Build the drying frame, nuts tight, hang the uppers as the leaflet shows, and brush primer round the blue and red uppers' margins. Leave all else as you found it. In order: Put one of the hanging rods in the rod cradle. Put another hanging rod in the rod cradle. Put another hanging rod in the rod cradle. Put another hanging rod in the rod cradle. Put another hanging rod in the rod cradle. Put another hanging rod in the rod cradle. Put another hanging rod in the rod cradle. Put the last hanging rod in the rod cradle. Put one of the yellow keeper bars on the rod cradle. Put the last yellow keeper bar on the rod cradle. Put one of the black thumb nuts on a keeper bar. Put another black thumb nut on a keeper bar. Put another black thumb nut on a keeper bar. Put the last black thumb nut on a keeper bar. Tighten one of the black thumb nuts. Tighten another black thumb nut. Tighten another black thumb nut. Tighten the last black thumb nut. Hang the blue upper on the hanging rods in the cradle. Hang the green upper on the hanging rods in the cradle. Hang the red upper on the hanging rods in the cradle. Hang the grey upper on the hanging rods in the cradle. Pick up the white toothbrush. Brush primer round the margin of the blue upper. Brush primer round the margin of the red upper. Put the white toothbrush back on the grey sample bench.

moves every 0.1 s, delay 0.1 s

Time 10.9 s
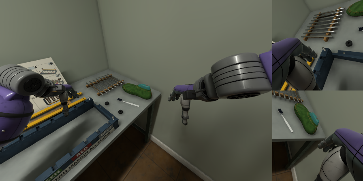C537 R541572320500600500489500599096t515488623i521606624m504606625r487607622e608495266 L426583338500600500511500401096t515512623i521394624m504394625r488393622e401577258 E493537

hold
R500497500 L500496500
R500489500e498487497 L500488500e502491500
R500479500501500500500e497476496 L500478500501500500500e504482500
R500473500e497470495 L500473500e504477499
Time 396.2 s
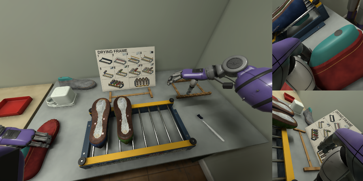C546 R558593347477597511413474542095t515492624i521602625m504602625r487603621e610561264 L383631288500600500401500486070t516492625i520407628m504407626r488405622e380559224 E506546

Lt502460491i500516501m500518498
Li500517501r500508500
R494496497500499502500 L500494500m501519498
R483488490500497506500 L500480500500500499500
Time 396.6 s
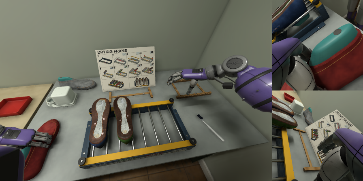C546 R558593347476597511413474542095t515492624i521602625m504602625r487603621e610561264 L383630288500600500401500486068t517490625i520407628m503407626r487406621e380558224 E506546

R473480484501496510500e504500494 L505467502500500495500t500461490r501508500
R468475480502495512500 L514460503501500489500e499495497
R463473478501495514500 L520461504501500484500e500498498
R462473478501494514500 L521467504501500482500e500501502
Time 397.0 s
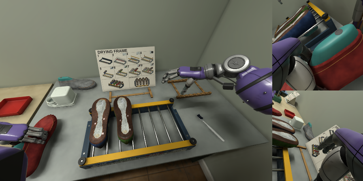C546 R545583340462592511416460536095t515492624i521602625m504602625r487603621e611561262 L387617289510599501402510486068t517491625i520408628m504407626r487407621e379557222 E506546

R461473478501494514500 L522471505501500481500t498461491r501508501
R462472479501494514500 L522472505501499481500
R462473478501494515500 L523473504500499481500
R461473478501494515500 L523473504500500481500
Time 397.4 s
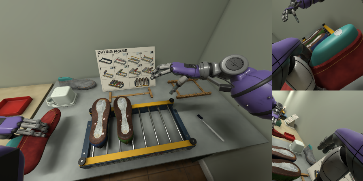C546 R528571331443582508423443529095t515492624i521602625m504602625r487603621e610564261 L398605291537593502408537486068t517491625i520408628m504408626r488407622e380559223 E506546

R462474479501495514500 L522474505501500481500
R461473478501494514500 L522473505501500481500e502507502
R462473478502494514500e487512508 L522473504501499481500e503507500
R461473478502494515500e484513509 L523473504501499481500e504509500
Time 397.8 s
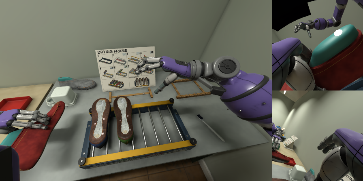C546 R511559321427568504434428521095t515492624i521602625m504602625r487603621e606569263 L409593293561579502422561486068t516491625i520408628m504408626r488407622e381562223 E506546

R461473478501494515500 L523473504501499480500
R461474479501494515500 L523475504501500481500t498460490i500515501m501517497r501507500e510521501
R462474479502495514500 L523475505501500481500e516530501
R461474478502495514500 L524474505501500481500e522536503
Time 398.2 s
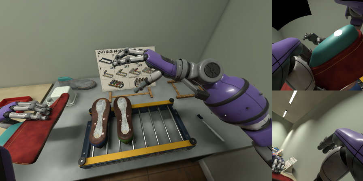C546 R493547312414551499450415514095t515492624i521602625m504602625r487603621e598575267 L419582295580559504442580487068t515492625i520409628m504408626r488407622e384568223 E506546

R464475480501495513500 L524474504501499481500e526539504
R469479483501496512500 L524474504501499481500e530539505
R479486488501497508500 L524475504501499481500t502458491i500513501m500515498e534539507
R491493495 L525475504501500481500e538537510
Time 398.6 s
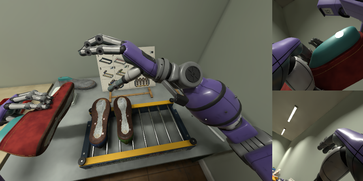C546 R478536304406535494465407510095t515492624i521602625m504602625r487603621e586581273 L430570297594534505466593487068t513493624i521410628m504409625r488407622e395584225 E506546

R499499499 L525476505501500481500e541535511
L525475505501499481500e546533513
L525475504501499481500e549530513
R500500500 L525475504501499481500t503458491r500507500e545524511
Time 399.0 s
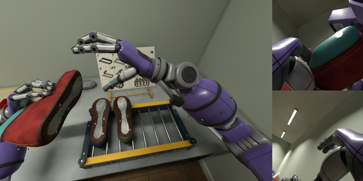C546 R477536303406534493466406509095t515492624i521602625m504602625r487603621e583581274 L441559299600507506493599488068t514493624i521410628m504409625r488407622e412599230 E506546

L526475505501500481500e539517508
L526475504501500481500
L524477504501499482500
L521480503501499485500
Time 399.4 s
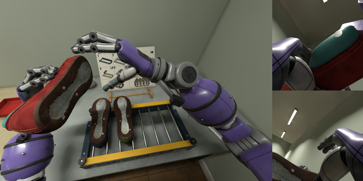C546 R477535303406534494466406509095t515492624i521602625m504602625r487603621e584581274 L452547301598479506521597490068t515493625i521410628m504409625r488408622e430607234 E506546

L515486502501500489500
L507493501
hold
hold
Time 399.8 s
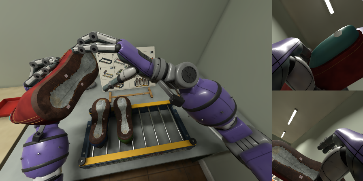C546 R477536303406534493466406509095t515492624i521602625m504602625r487603621e583581274 L457542301594467506534594491068t515493625i521410628m504409625r488408622e440609235 E506546

Lt503457490
hold
R498500500
R487503499498501500500
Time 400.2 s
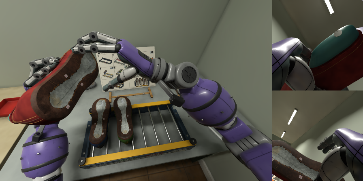C546 R477536304406534494466406509095t515492624i521602625m504602625r487603621e583581274 L457542301594467506534594491068t516493625i521409628m504409625r488408622e440609235 E506546

R475506497497502499500
R471508497
R475508498
R485506499
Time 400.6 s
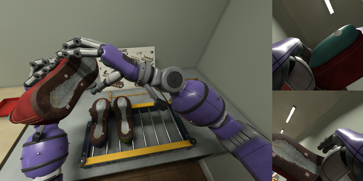C546 R467538303406534494465407512095t515492624i521602625m504602625r487603621e580580278 L457542301594467506534594491068t516493625i521409628m504409625r488408622e440609235 E506546

hold
hold
hold
Rt500503500i500496500m500497500r500496500
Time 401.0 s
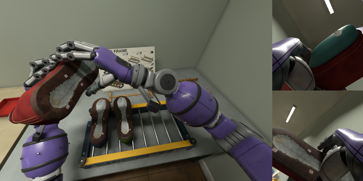C546 R465539303406534494465407512095t515492624i521602625m504602625r487603621e577581279 L457542301594467506533594491068t516493625i521409628m504409625r488408622e440609235 E506546

Rt500505500i500494500m500495500r500494500
Rm500495500r500494500
Rt499504500i501495500m500495500r500494500
Rt499505500i500495500m500495500r500494500
Rt500505500i500495500m500495500r500499500
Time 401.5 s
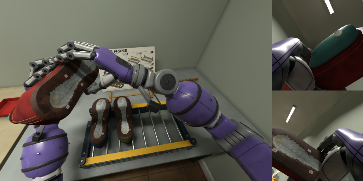C546 R465539303406534494465407512083t515497624i521595625m504596625r487597621e577581279 L457542301594467506533594491068t516493625i521409628m504409625r488408622e440609235 E506546

Rt500505500i500495500m500495500
Rt500499500i500495500m500499500
Rt500509501m500498500r500497501
Rt501526500i500487501m500493500r500495501
Rt502542495i500479499m500488499r500493501
Rt503544493i499476498m500486499
Ri499475498
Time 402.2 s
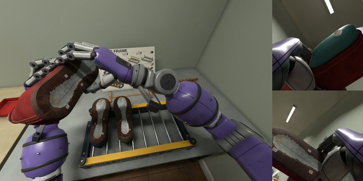C546 R465539303406534494465407512074t515502625i521590626m504592625r487596622e577581279 L457542301594467506533594491068t516493625i521409628m504409625r488408621e440609235 E506546

hold
Lt500458490i500513501r500507501
Rt502543493
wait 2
Lt499478498i500506501m500508500r500503500
Lt500501500i500501500m500501500r500500499
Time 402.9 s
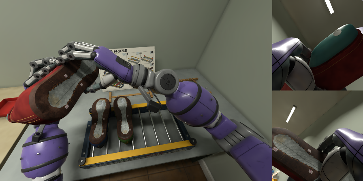C546 R465539303406534494465407512073t516503625i521590625m504592625r487595622e577581279 L457542301594467506533594490068t517492625i520409628m504409625r487408622e440609235 E506546

Li500499500m500499500r500499500
Lt500501500i500498500m500498500r500498500
L501500500t500499500i500496499m500497500r500497501
Lt500499500i500496499m500496500r500497500
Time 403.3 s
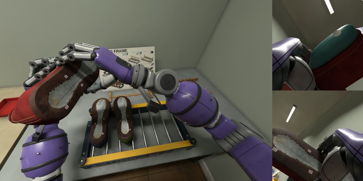C546 R465540303406535494465407512073t516502625i520589625m504592625r487595622e577581279 L457542301594467506534594491074t516498624i520409628m503407626r487406622e440609235 E506546

Rt501544493r501494500 Lt500507499i501492498m500492500r500492500
Lt499515499i501489497m500490500r500491500
Li501488497m501494500
Lt499505500i500489497m501499500r500498499
Lt500497501r500502499
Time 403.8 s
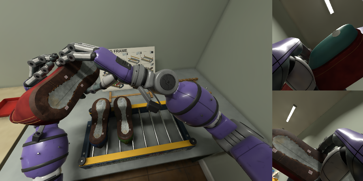C546 R465540303406535494465407512073t515502625i520589626m504591625r487594622e577581279 L457542301594467506534594491095t515510623i521403627m504398626r487397622e440609235 E506546

hold
L492503499t500497501
L477509498i500499500
L462514497499499501500e479496497
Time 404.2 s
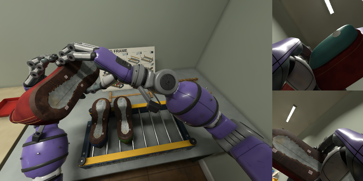C546 R465540303406535494465407512073t515502625i520589626m504591625r487594622e577581279 L456542301594467506534594491095t516508624i521395624m504399626r487399621e440609235 E506546

L454516498498499504500i501500500e473494498
L456515499497498508500i500501501e477494504
L470510502495496513500i500502501e485495508
R505503502500499497500t500544493m501488499r501494500 L480507505493494516500i500503501e488496509
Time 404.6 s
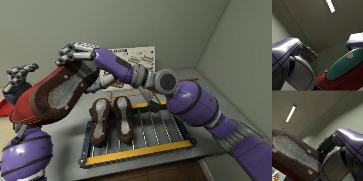C546 R465539303406535494465407512073t515502625i520589626m504591625r487594622e578581279 L439549301596473509528595489094t515507625i521396625m504399626r487399621e431607235 E506546

R513511505501498492500 L486505505493494517500e487496508
R521519508502497487500 L489504505493494517500i500502500e481493502
R525524510502497483500 L490503506493494517500
R526526510502496481500e524478502 L490504506493494517500
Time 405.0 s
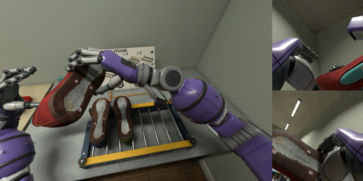C546 R469545304411545492454412510073t514502625i521588626m504591625r488594621e582578279 L431552303598498519505598480092t515507625i521399626m504399626r487399621e424605238 E506546

R527528511502496481500e521478502 L490504505493494517500
R526526511503496482500 L490504505493494517500
R526526511503496481500 L490504506493494517500
R526527511502496481500 L491504506494495515500
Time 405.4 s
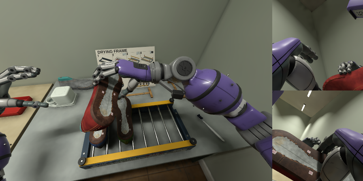C546 R481558309428568490431428504073t514502625i521588626m504591625r488594621e591569279 L427555306593526526483594470092t515507625i521400625m504399626r487399621e413599235 E506546

R526527511502497481500t503545493i500477498r500493501 L492503505494495514500
R526527511503497481500 L495502503496496510500
R526527510503496481500 L498501501498498505500
R525527511503496481500
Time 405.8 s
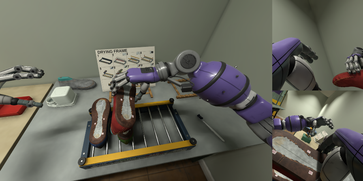C546 R493571313451586489413450497073t514502625i521588626m504591625r488595622e594563280 L423557309584546529467586460092t515507625i521400625m504399626r487399621e405594233 E506546

R525527511502496481500e501484506
R525528510502496481500
R525528510503496481500
R522526509503496482500
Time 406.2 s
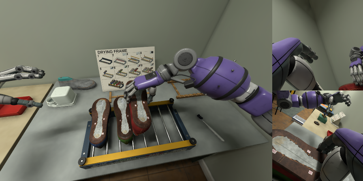C546 R505585318478597490403477490073t514502625i521589626m504591625r488595622e595557282 L423558309583547530467585460092t515507625i521400625m504399626r487399621e405594233 E506546

R520522509502497484500
R515515506501498489500
R507505502501499495500t504545493r500494500
R501499500
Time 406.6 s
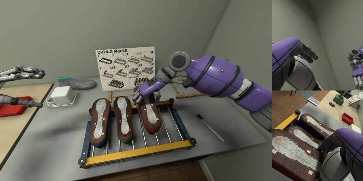C546 R515595322500600492401499485073t514502625i521589626m504591625r488595622e593555284 L423558309583547529467585460092t515507625i521400625m504399626r487399621e405594233 E506546

hold
R499498500
hold
hold
R499496500
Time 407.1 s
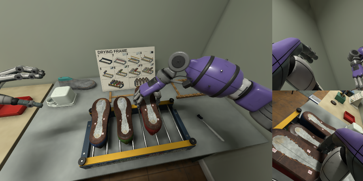C546 R515595322501600493401500485073t516502625i521589626m504591625r487594621e593555285 L423558309583547529467585460092t515507625i521400625m504399626r487399621e405594233 E506546

hold
hold
hold
R499512500499499499500t501545493m500488499r500494500
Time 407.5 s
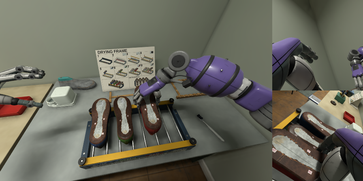C546 R515595322501600493401500485073t516502625i521589626m504591625r487594621e593555285 L423558309583547529467585460092t515507625i521400625m504399626r487399621e405594233 E506546

R498526501497497498500
R498533501
R499530501e496510499
R500523500
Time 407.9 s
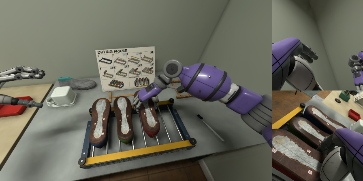C546 R514606322503599490402501482073t516502625i521589626m504591625r487594621e590559285 L423558309583547529467585460092t515507625i521400625m504399626r487399621e405594233 E506546

R501514500
R500506500
hold
hold
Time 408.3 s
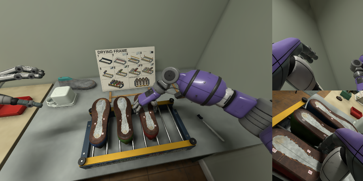C546 R514612322503600491402501483073t516502625i521589626m504591625r487594621e590561284 L423558309583547530467585460092t515507625i521400625m504399626r487399621e405594233 E506546

hold
hold
Rt501544493r501493501
R501498500
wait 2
Rt500534497i499482499m500491499r500495500
Rt500512500i500494500m500497500r500498500
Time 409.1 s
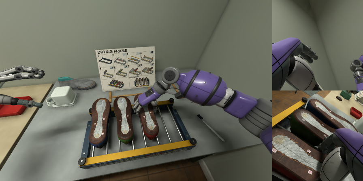C546 R514612322503600491402501483073t516502625i521589626m504591625r487594622e590562284 L423558309583547529467585460092t515507625i521400625m504399626r487399621e405594233 E506546

Rt500499500i500501500m500501500r500501500
Rt500499500i500501500m500501500r500501500
Rt500498500i500501500m500502500r500502500
Rt500498500i500502500m500502500r500503500
Rt500495500i500507500m500505500r500506500
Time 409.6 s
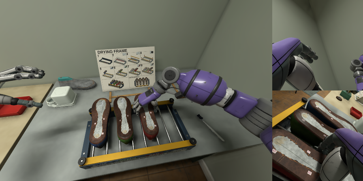C546 R515611322503600491402501483078t516499624i521591625m504593625r487596622e590561284 L423558309583547529467585460092t515507625i521400625m504399626r487399621e405594233 E506546

Rt500493500i500510500m500508500r500508500
Rr500505500
Rr500501500
Rt499500500
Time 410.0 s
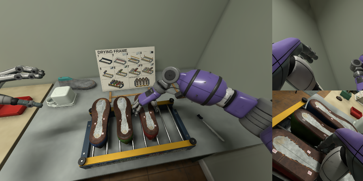C546 R515611322503600491402501483095t516492624i521601625m504601626r487603622e590561284 L423558309583547529467585460092t515507625i521400625m504399626r487399621e405594233 E506546

hold
R500498500
R500490500
R500480500
R500471500
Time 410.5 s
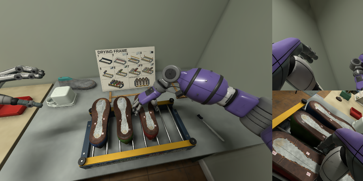C546 R515609322503600491402501483094t515492624i521601625m504601626r487602622e590561285 L423558309583547529467585460092t515507625i521400625m504399626r487399621e405594233 E506546

R500468500
R500470500
R500477500
R500487500
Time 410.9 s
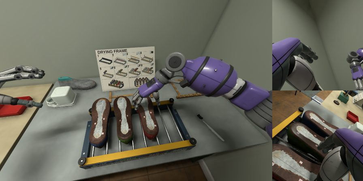C546 R515596322503600491402502483094t515492624i521601625m504602626r487602622e591556286 L423558309583547529467585460092t515507625i521400625m504399626r487399621e405594233 E506546

hold
hold
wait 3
R500502500
hold
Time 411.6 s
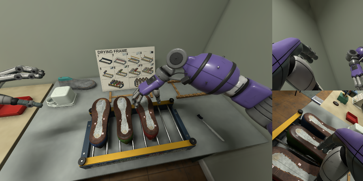C546 R515594322503600491402501483094t515492624i521601625m504602626r487602622e591554287 L423558309583547529467585460092t515507625i521400625m504399626r487399621e405594233 E506546

hold
R499500500
hold
hold
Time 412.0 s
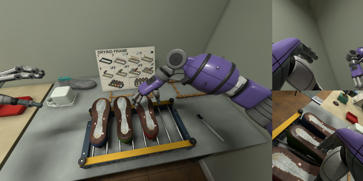C546 R514594322503600491402501483094t515492624i521601625m504602626r487602622e591554287 L423558309583547529467585460092t515507625i521400625m504399626r487399621e405594233 E506546

B500503494
B502510483
B504518469
B505525457
